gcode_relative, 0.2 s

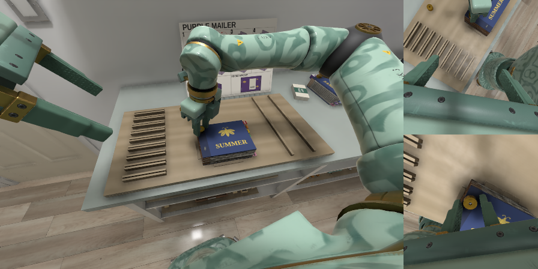R 465 -126 85, 1 2 -100, 50 -87 -1, 32. L 415 68 266, 8 -46 -88, -99 -17 0, 110. Base. Head -21 51. Camera 203 -27 402, 58 -22 -78, -36 -93 0

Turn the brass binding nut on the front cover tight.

T1 G91 G1 X0.0 Y0.2 Z-0.3 A-0.2 B-0.2 C24.0 S33.0
